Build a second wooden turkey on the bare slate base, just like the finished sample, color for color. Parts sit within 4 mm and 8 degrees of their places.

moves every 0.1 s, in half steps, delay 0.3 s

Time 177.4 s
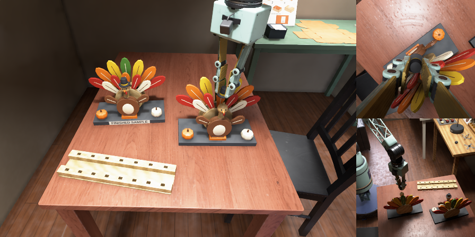C541 R541592394498600500427499569024e601443315

hold
R500500500500500500500
hold
hold
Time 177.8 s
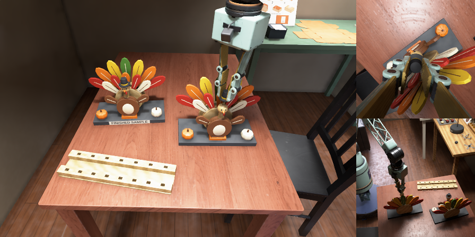C541 R543597396500600500427500568024e600444318

R497510500
R497520500
R497524500
R500516497
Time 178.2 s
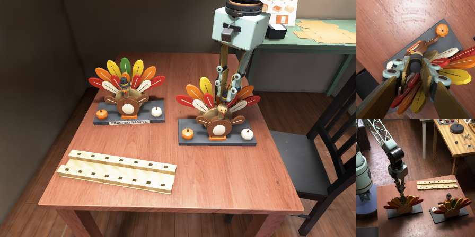C541 R543597396500600500427500568024e600444318

R500512497
R498512499
hold
hold
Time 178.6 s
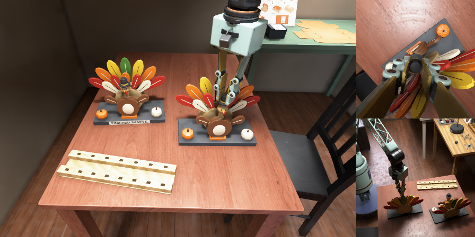C541 R542601395500600500427500568024e598445319

hold
hold
R502506501
R502512501
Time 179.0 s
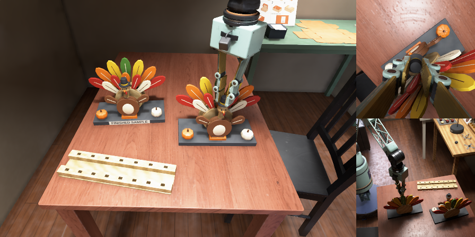C541 R542602395500600500427500568024e598446320

hold
R500504500500500500512
hold
hold
hold
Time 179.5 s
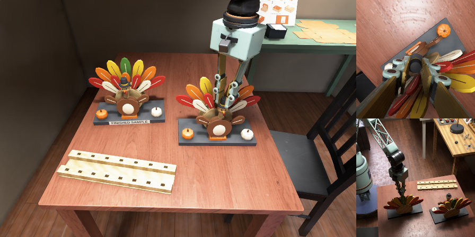C541 R542604396500600500427500568024e597446321

R500496500
R500472500
R500442500
R501414498
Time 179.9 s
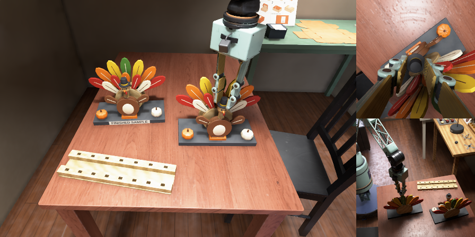C541 R542604396500600500427500568037e597446321

R501404498500500500540
R500408500498500499540
R500422500498500499540
R499442502498500499540
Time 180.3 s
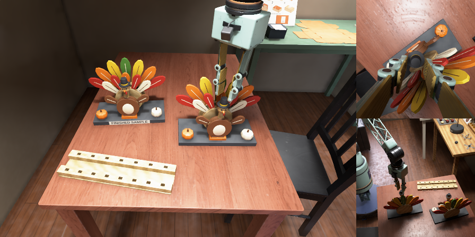C541 R542593396500600500427499568037e601443316

R500458500498500499540
R499478502498500499540
R500494500497500500532
hold
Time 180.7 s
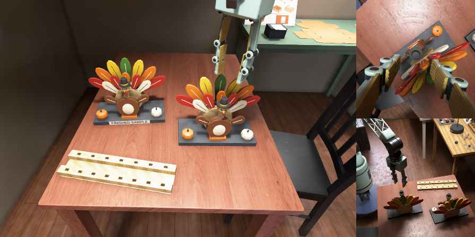C541 R542577395499600501427499568074e605439310

R500502500
hold
hold
hold
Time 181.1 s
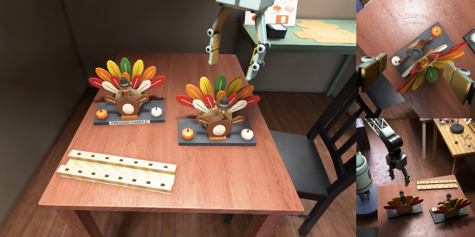C541 R542574396499600500427500568120e606439310

hold
hold
hold
hold
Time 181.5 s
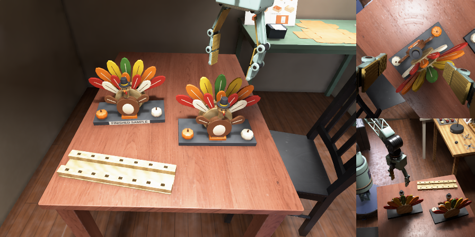C541 R542574395499600499427500568120e605439310

hold
hold
hold
hold
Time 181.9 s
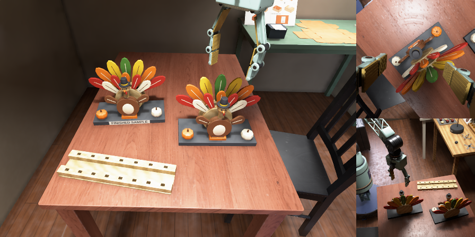C541 R542574395499600499427500568120e605439310

done
